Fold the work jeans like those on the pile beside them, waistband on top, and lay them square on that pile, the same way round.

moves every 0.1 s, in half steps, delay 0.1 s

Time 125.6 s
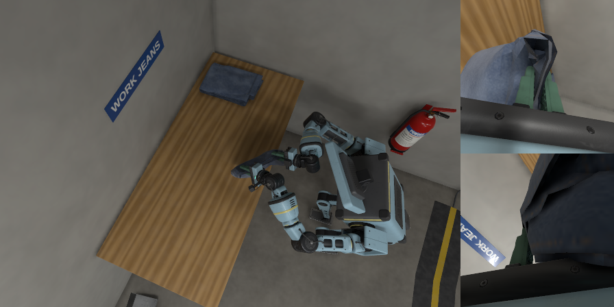C565 R556864420421543543518584449012e616862468 L515861401432550554481417553010e586862308

B530490477
B538487472
B544484466
B550482462
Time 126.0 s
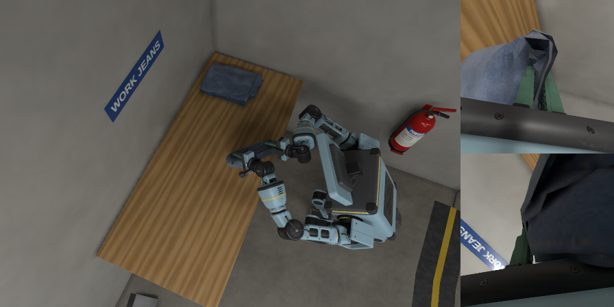C565 R547864438424543548515584447012e612862480 L505861422436550559485418555010e571862322

B554480458
B559478455
B562477452
B564476450
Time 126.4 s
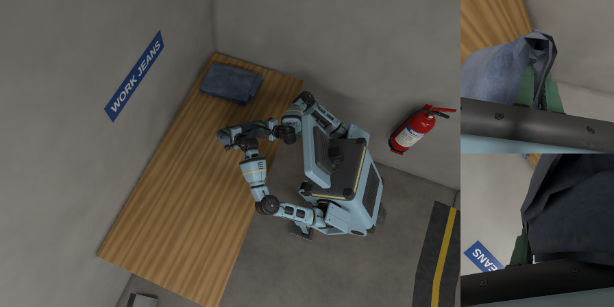C565 R535864471431543558508584446012e605862503 L491861461445550566492418556010e545862351

L499500502 B565475450
L502498501502500501500 B566475450
B565475450
B563476451
